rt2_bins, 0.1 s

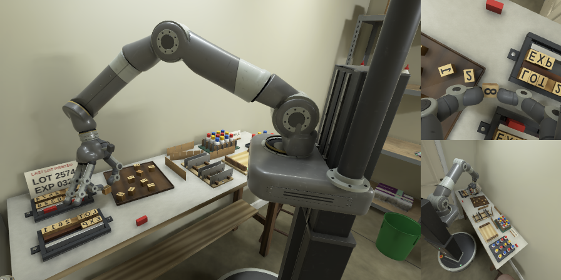R 650 53 74, -31 16 -94, 34 94 5, 18, tips 0 -22 157, 30 119 162, 0 19 160, -30 119 162. Base. Camera 186 667 571, 15 -91 -39, -98 -18 6

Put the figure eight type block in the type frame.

0 132 141 128 128 128 96 229 128 128 128 128 128 128 128 128 128 128 128 128 128 128 128
